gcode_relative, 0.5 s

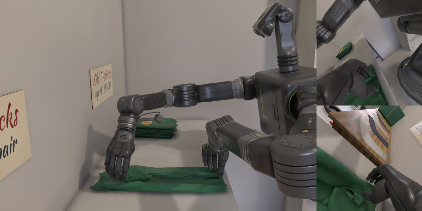R 608 118 55, 12 -10 -99, 13 99 -9, 32, tips 15 23 125, 21 70 126, 4 70 126, -13 70 121, -27 72 109. L 297 81 39, -1 -13 -99, 5 99 -13, 28, tips 15 -25 124, 21 -68 125, 4 -68 125, -13 -69 122, -27 -71 110. Base. Camera 486 998 459, 1 -98 -21, -100 0 -3

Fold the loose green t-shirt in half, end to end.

T1 G91 G1 X-49.9 Y-37.4 Z37.0 A4.4 B1.9 C-10.2 S32.2
T2 G91 G1 X0.9 Y13.3 Z24.8 A2.9 B0.3 C4.4 S28.4
